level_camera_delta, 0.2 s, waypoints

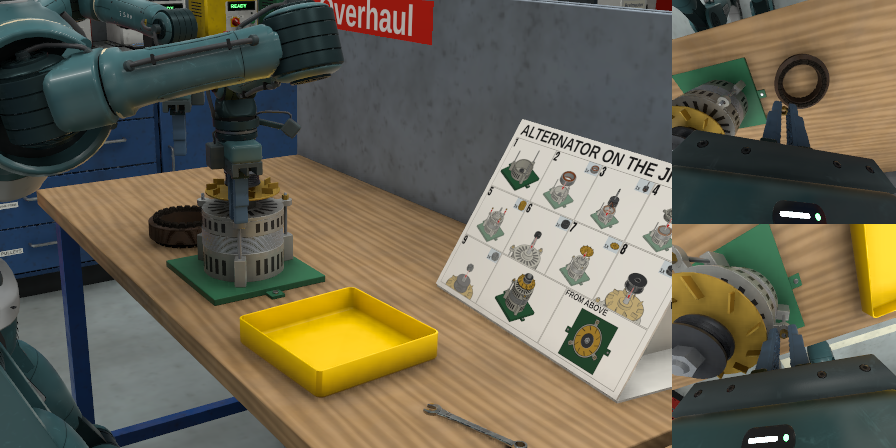R -148 414 1315, 0 100 0, 38 0 -93, 14. L -273 362 1534, 0 100 0, -11 0 99, 9. Base. Camera 547, 0 31 95, 100 -1 0

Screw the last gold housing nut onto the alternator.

R500500500500445500500 L500500500500500500491 B500500500
